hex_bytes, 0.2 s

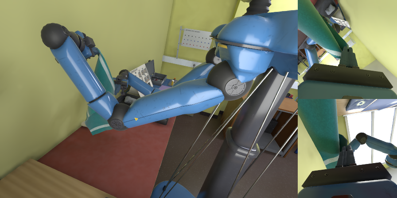R -137 348 728, -8 11 -99, 100 0 -8, 3. L -223 142 688, 21 31 93, -51 -78 37, 3. Base. Camera 704, 6 45 89, 99 -14 0

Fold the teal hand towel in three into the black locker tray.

800800800800800800FF2800800800800800800FFF800800800
